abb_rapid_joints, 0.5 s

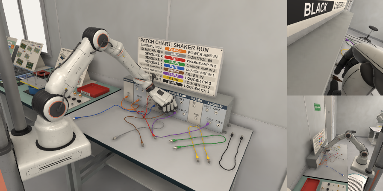R joints -13 40 96 -80 51 126, 762 18 43, 31 2 -95, 34 -94 9, 7, tips 24 46 154, 25 88 157, 9 61 102, -14 58 88, -30 55 80. Torso joints 501. Base. Camera -87 -875 705, 54 74 -41, 82 -58 3
MoveAbsJ [-13.0,39.6,95.7,-80.3,50.7,125.8], vmax, fine, tool0;
g_MoveTo 7.1;
Set_thumb [23.8,46.2,154.3];
Set_index [24.8,87.9,157.1];
Set_middle [8.7,61.4,101.9];
Set_ring [-14.2,58.2,88.1];
Set_little [-30.4,55.5,79.6];
Set_torso [501.5];
Set_base [0.0,0.0,0.0];

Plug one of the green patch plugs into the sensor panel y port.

MoveAbsJ [-12.8,37.1,98.6,-80.6,50.4,126.2], vmax, fine, tool0;
g_MoveTo 6.8;
Set_thumb [23.9,46.3,154.3];
Set_index [24.7,87.5,156.9];
Set_middle [9.0,61.3,104.5];
Set_ring [-14.2,57.7,93.3];
Set_little [-30.2,55.6,84.7];
Set_base [0.1,0.0,0.0];
